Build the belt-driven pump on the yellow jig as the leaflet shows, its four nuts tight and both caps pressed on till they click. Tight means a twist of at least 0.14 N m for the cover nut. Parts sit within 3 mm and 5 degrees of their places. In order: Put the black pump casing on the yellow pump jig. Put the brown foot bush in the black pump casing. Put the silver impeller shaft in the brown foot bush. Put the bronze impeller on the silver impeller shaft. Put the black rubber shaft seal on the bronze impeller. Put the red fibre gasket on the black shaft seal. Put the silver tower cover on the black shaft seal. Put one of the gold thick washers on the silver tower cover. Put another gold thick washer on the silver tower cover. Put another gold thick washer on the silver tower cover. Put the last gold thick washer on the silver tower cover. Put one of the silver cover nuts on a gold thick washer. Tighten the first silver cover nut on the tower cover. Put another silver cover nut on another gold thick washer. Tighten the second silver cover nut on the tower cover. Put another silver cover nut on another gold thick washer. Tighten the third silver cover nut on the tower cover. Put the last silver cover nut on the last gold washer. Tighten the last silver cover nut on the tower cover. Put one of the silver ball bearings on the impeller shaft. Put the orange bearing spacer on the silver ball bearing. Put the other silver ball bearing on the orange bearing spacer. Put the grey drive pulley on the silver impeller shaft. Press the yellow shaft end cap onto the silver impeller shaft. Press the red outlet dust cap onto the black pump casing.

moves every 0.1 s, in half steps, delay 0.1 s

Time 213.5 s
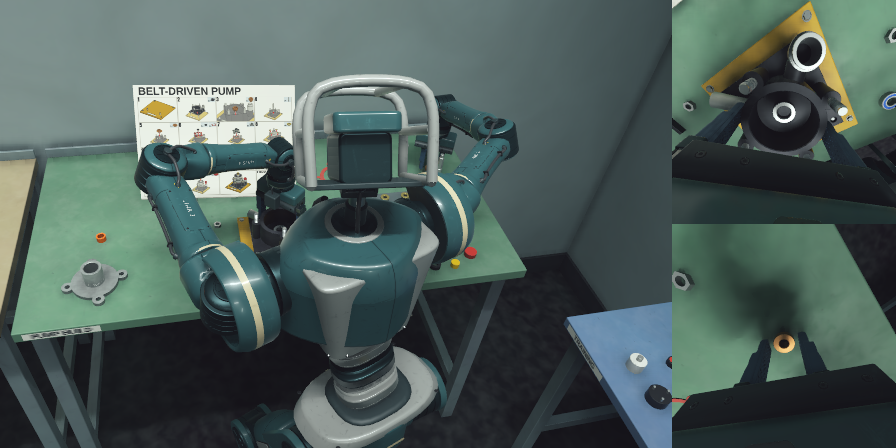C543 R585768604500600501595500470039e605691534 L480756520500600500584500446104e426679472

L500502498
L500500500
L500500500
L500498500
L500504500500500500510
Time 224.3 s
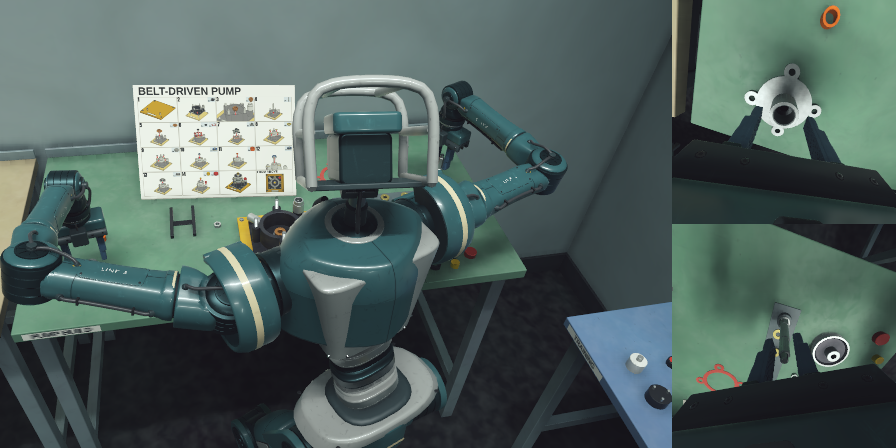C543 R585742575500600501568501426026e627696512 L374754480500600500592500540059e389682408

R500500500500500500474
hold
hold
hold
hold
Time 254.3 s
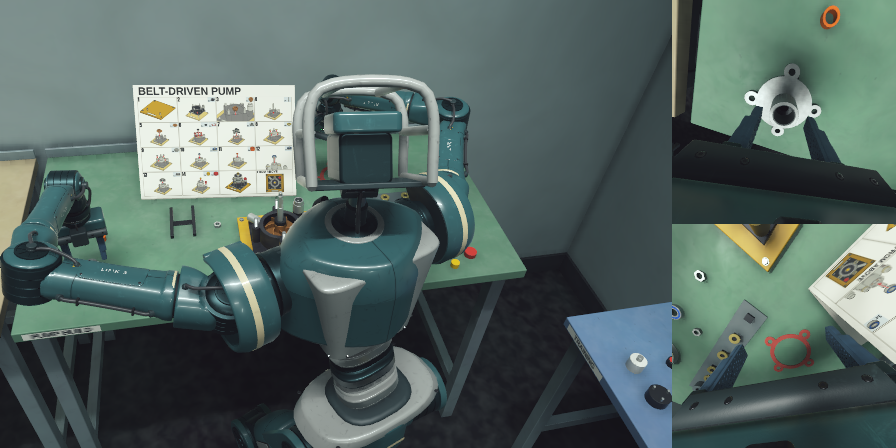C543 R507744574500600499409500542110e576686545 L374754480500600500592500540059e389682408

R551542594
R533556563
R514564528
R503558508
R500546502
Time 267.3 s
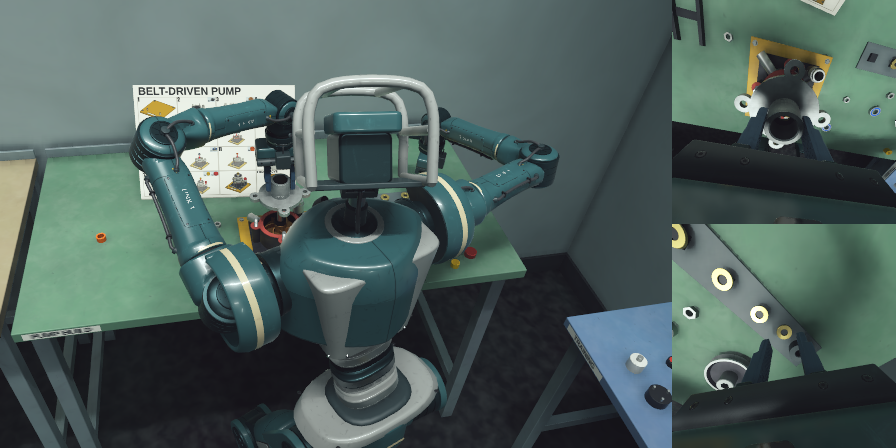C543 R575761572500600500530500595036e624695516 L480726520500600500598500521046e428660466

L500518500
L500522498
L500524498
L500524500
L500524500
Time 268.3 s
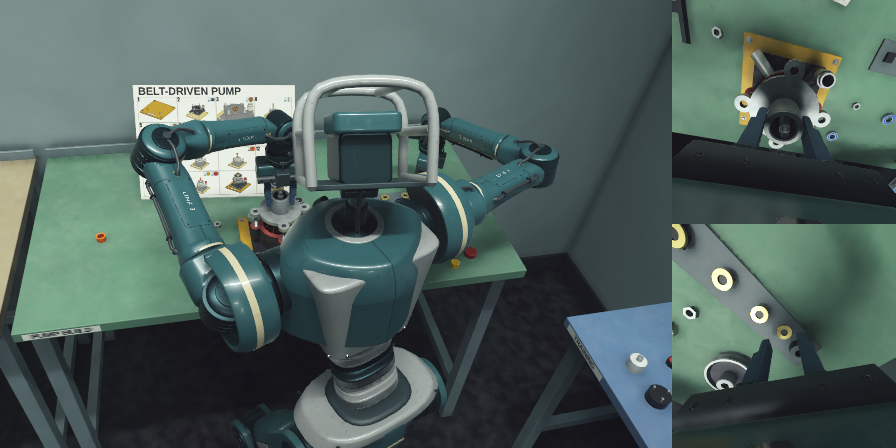C543 R575761572500600500530500595036e624695516 L480738520500600500598500521046e427666469

L500502500500500500500
hold
hold
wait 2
R500502500 L500498500
R500506500 L502500498
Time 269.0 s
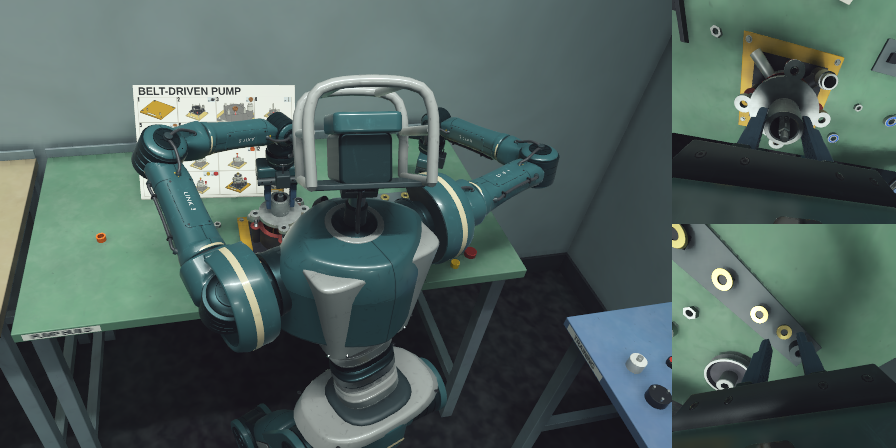C543 R575761572500600500530500595036e624695516 L480740520500600499598500521046e428666469

R500510500 L502504498
R500512500 L502506498
R500512502 L500508500
R498510502 L500510500
R498508500 L500510500
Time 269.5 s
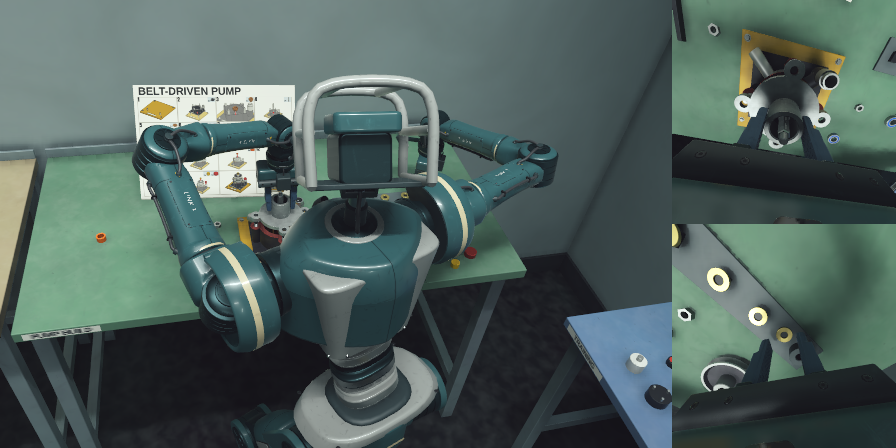C543 R575764573500600500530500595036e623695516 L480741520500600499598500521046e428667469

R500510500 L500508500
R500510500 L500508500
R500510500 L500510500
R500510500 L500510500
R500510500 L500508500
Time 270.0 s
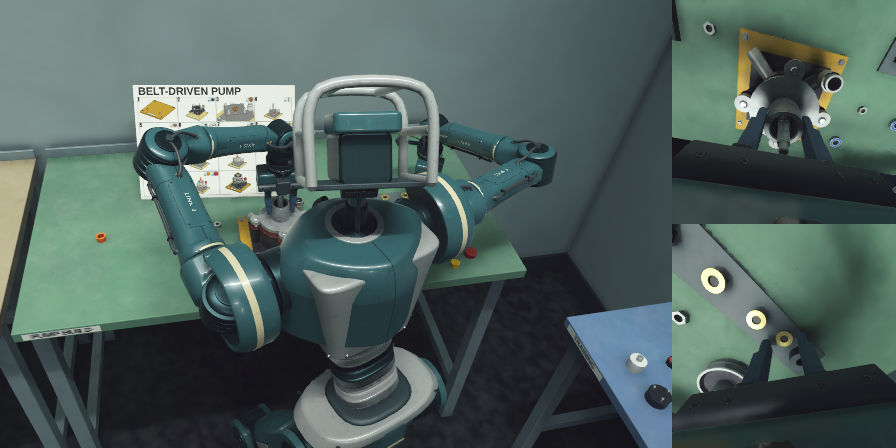C543 R574766573500600500530500595036e623695517 L480744520500600499598500521046e428668470

R500510500 L500508500
R500510500 L500506500
R500510500 L500506500500500498510
R500508500 L500504500500500498508
L500502498500500500500
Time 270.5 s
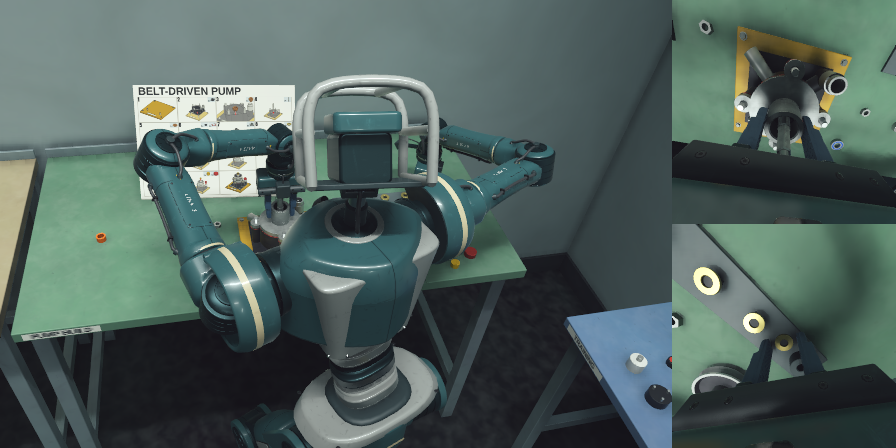C543 R574769573500600500530500595036e623695517 L480747520500600499598500521049e427670470

hold
hold
R500504500500500500479
hold
hold
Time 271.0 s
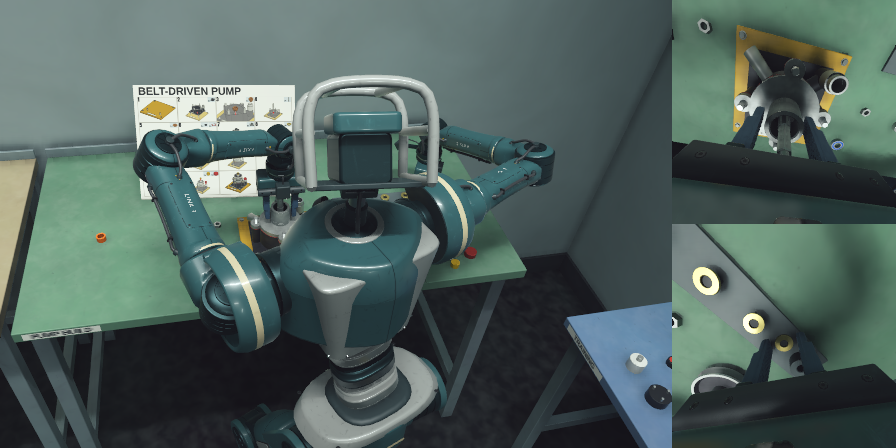C543 R574769573500600500530500595035e623695518 L480747520500600499598500521054e427670470

hold
hold
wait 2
R502492502 L500490502e503488496
R500480500 L500478502
R485458492 L500462500
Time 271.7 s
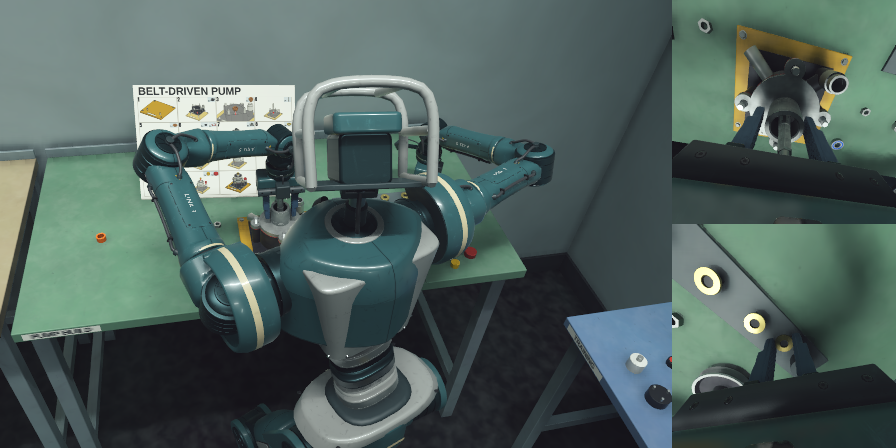C543 R574769573500600500530500595024e623695517 L480747520500600499598500521054e428669470

R464444483500498500500 L498446498
R436438469500496500500 L492422497
R411440455498494500500 L479404493
R398442447498494500500 L450414485
R395448444500494500500e460476541 L423440477500500500500
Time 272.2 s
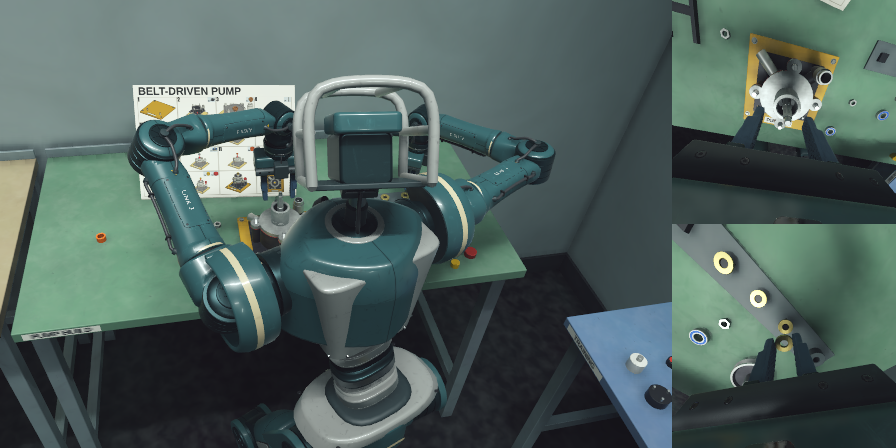C543 R562755566500600500527500596024e621694519 L478729519500600500598500522054e426661466

R395452444500494500500e453468544 L403478472504494503500
R393454444500494500500 L393506471507488505500
R395454444498492502500 L391524470511482506500
R393454444498492502500 L389524472513480508500
R393454444500492502500 L389526472515478508500e446508424
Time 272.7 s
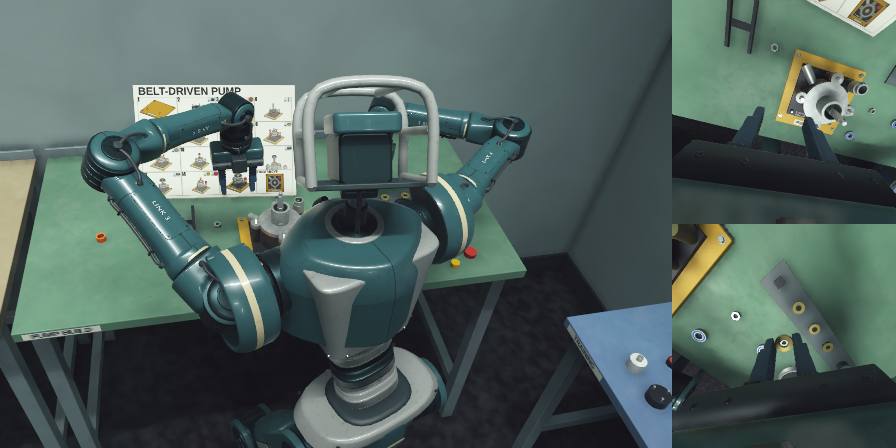C543 R534742551500600501522499598024e607687532 L453724512498600505596501529054e410659449

R395454445500492500500 L391526472515478508500e453510422
R395454445500492502500 L393524473515478506500e456518423
R393454444500492502500 L397524473513480506500e462522426
R393454444498494502500 L410520477512484504500
R395458445498494500500e388460508 L426516479510488503500
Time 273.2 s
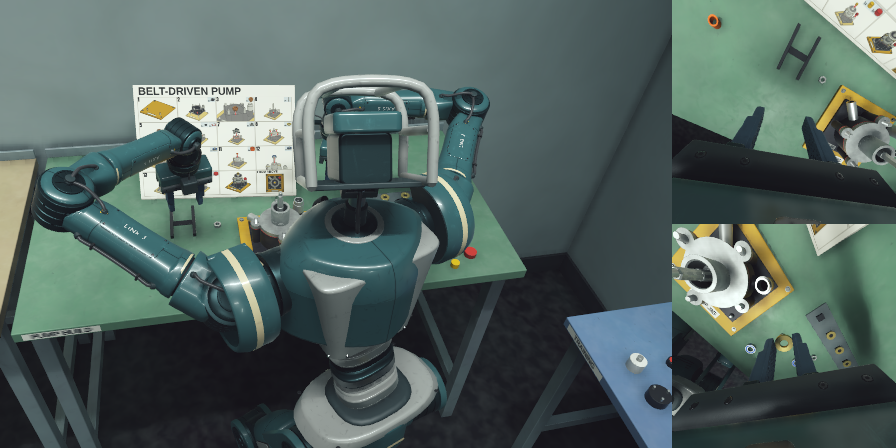C543 R506729536500600501514499599024e581676542 L424731505489598517588501548054e397663428

R393466442500492500500e385460498 L445512486506492503500
R391480442500492502500 L463510489504494503500
R397516447500494502500 L480504495
R410552453500494502500
R438578467500494502500
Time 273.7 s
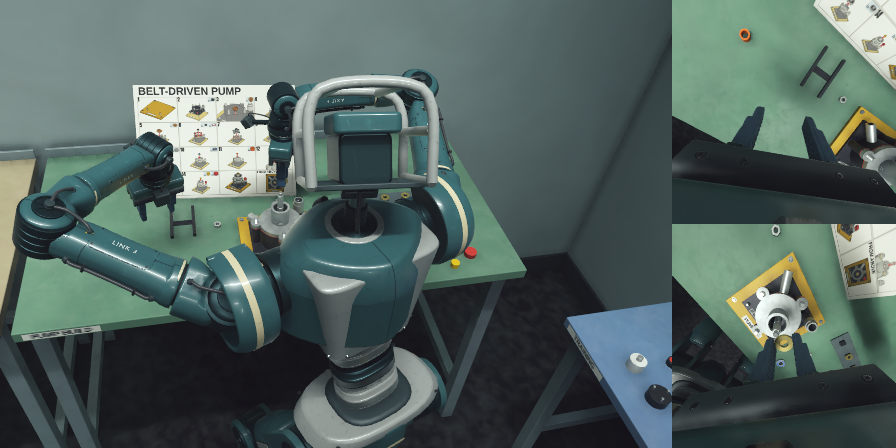C543 R480723522500600500509500600024e550669541 L411734501486597522584500554054e394667419

R464586483500496502500
R485576494
R494560499500498500500
R500538500
R500520500
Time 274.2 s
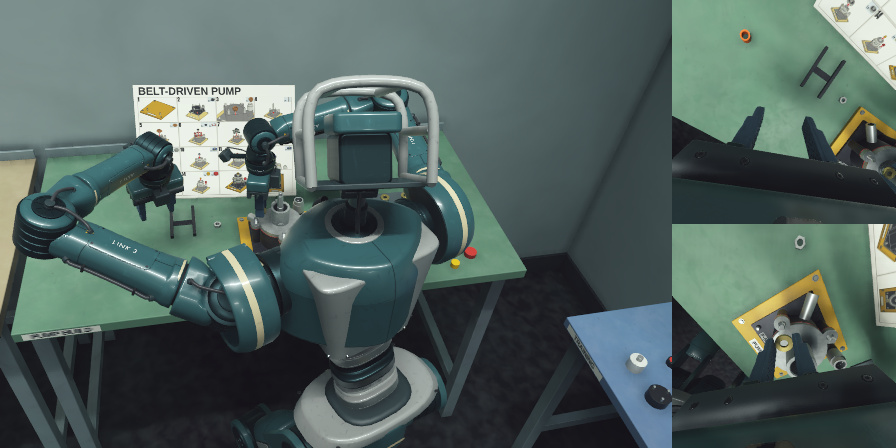C543 R468743515500600500505500600024e539678541 L411734501486597522584500554054e394667419

hold
R500502500
hold
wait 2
R498500500
R496500501
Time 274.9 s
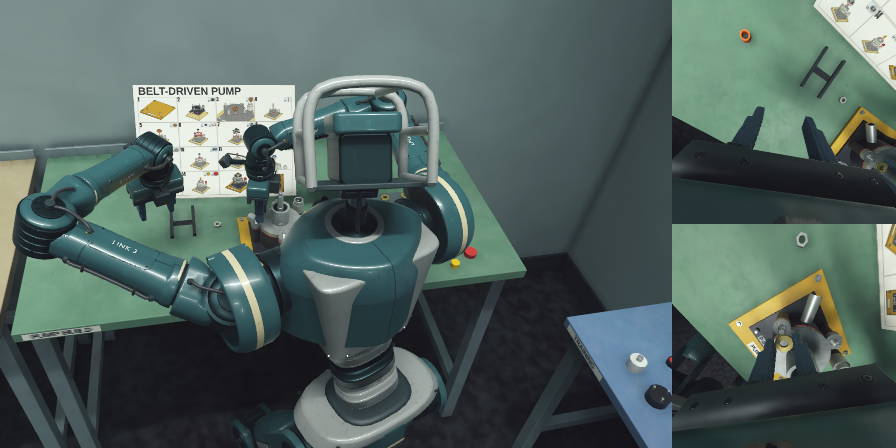C543 R468746515500600500505500600024e538679541 L411733501486597522584500554054e394667419

R492502501500500502500
R490502501
R490500501
R492500501
R494502501
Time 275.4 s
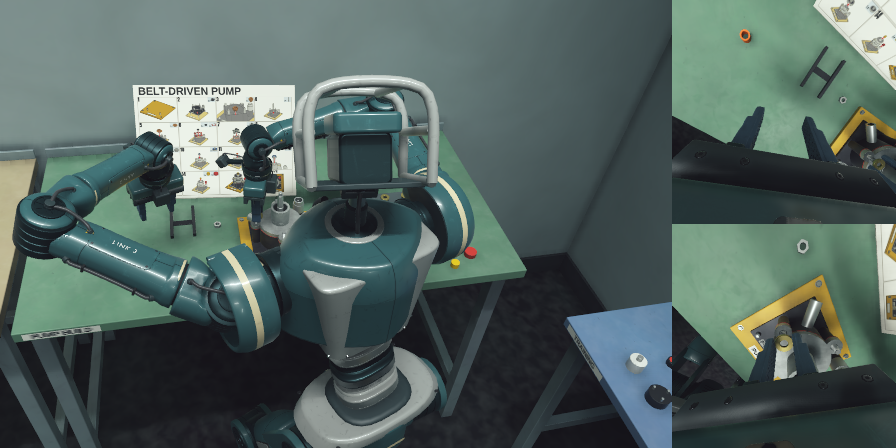C543 R466746515499600500505500600024e537680541 L411734501486597522584500554054e394667419

R494502501500500502500
R496502499
R498504500
R498508500
R500510500
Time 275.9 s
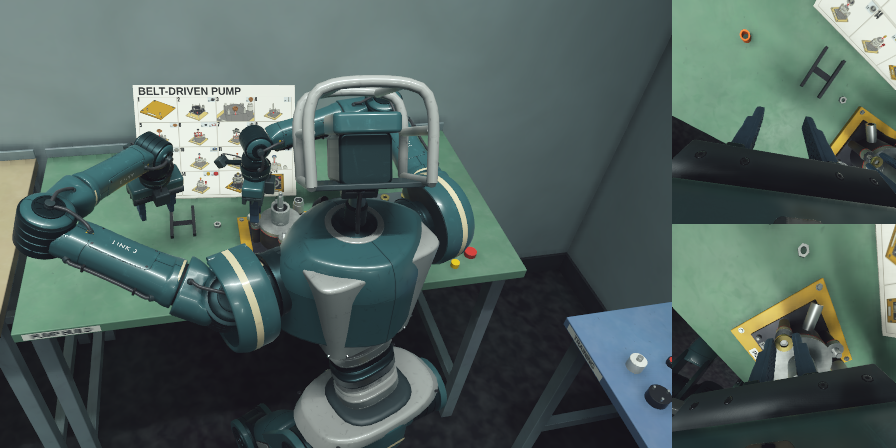C543 R465747516498600499505501600024e536680541 L411733501486597522584500554054e394667419

R500510500
R500510500
R500510500
R500510500
R500508500
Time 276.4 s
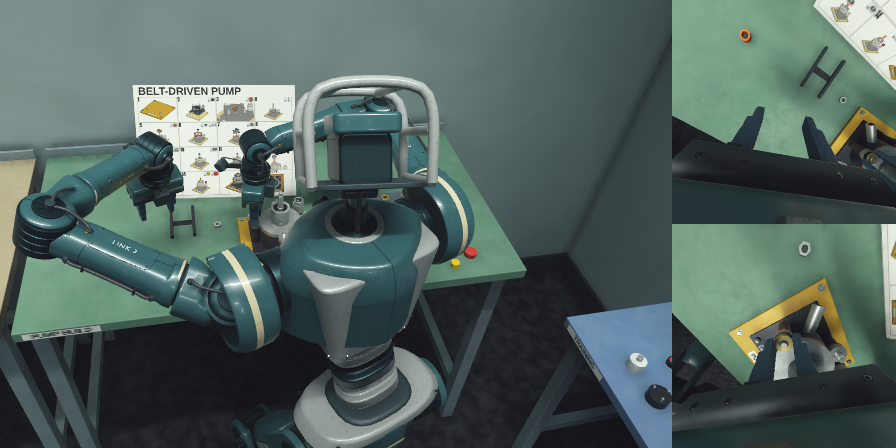C543 R465749515498600499505501600024e536682541 L411733501486597522584500554054e394667419

R500506500
R500504500500500500510
R500504500500500500508
hold
hold
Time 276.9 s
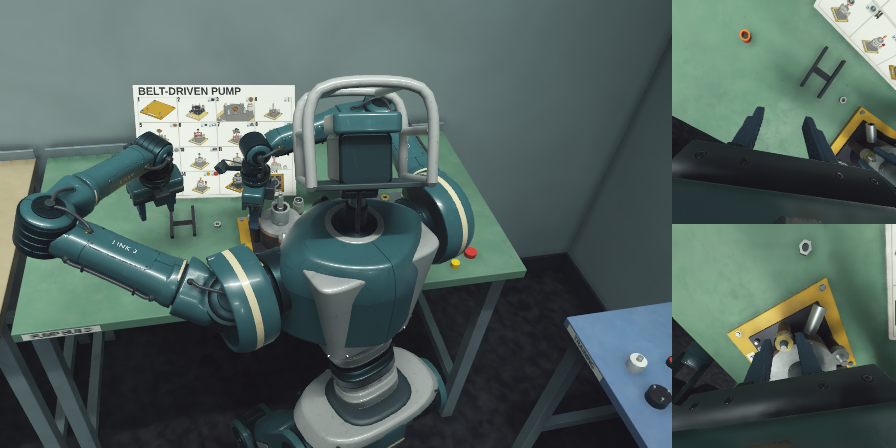C543 R465751516498600499505501600032e536683541 L411733501486597522584500554054e394667419

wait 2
R500490500
R500476502
R503462523500504500500e512474500
R510454546500512500503
R522452572500530500500 L500502500
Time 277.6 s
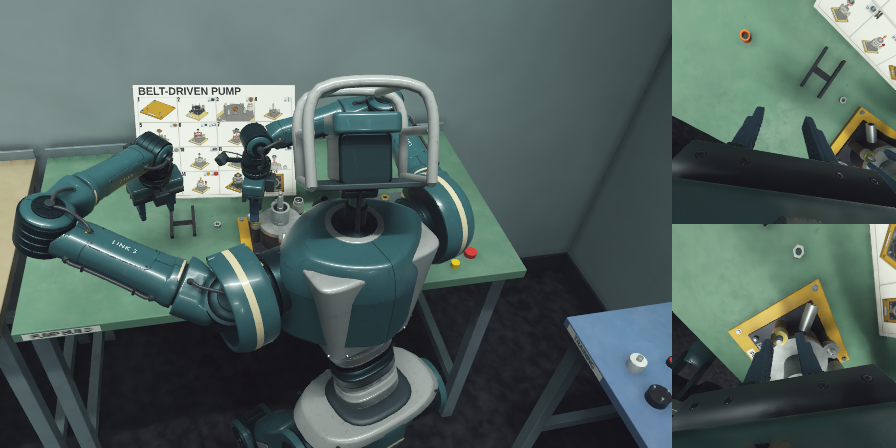C543 R465746517498600499506501600032e537680541 L411733501486597522584500554054e394667419

R536456590500546498500
R551476598500554498500
R561498594500558498500
R572516587500562500500
R582528576500562500500
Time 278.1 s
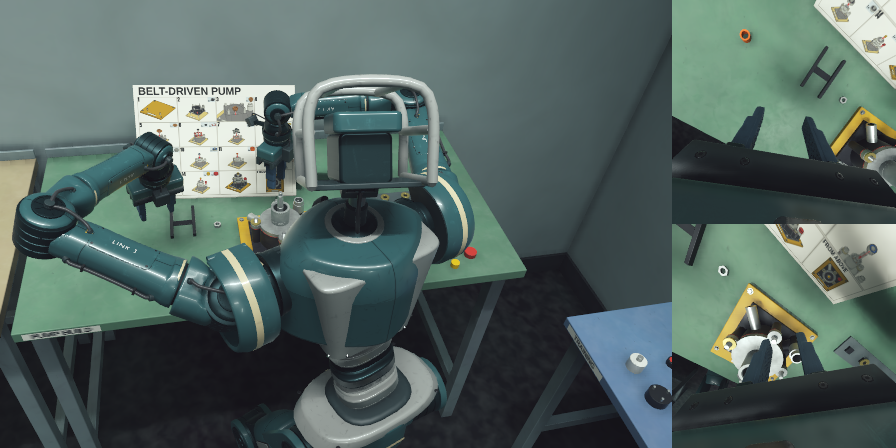C543 R475738540499600500545500589035e551677544 L411734501486597522584500554054e394667419

R590536559500560498500
R598538546500556498500
R602542535500548498500e590512493
R603542527500536500500
R606542521500520500500
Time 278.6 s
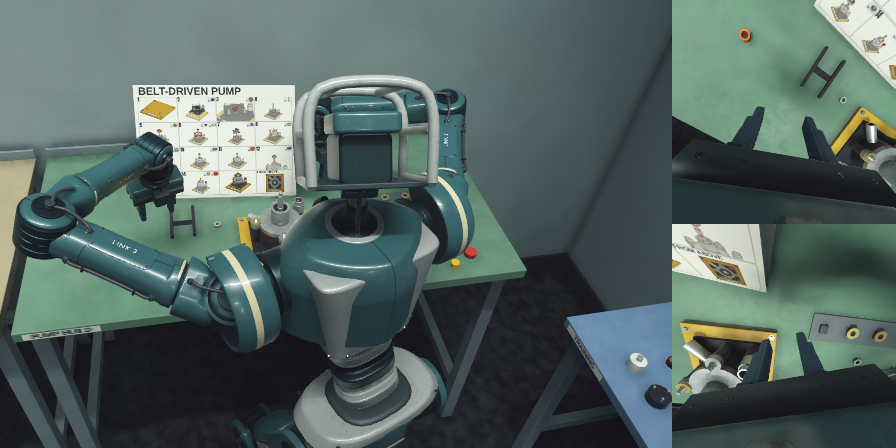C543 R502749556500600500586500551035e574681545 L411734501486597522584500554054e394667419

R605540517
R599536514500500498500
R587530514
R571522512
R555514512
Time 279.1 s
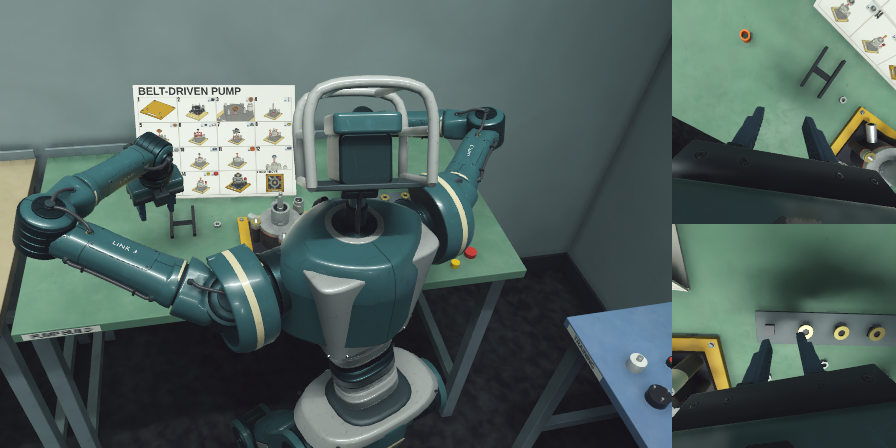C543 R526757560500600500589500546035e597687538 L411734501486597522584500554054e394667419

R535506509
R520502505
R508500501
hold
hold
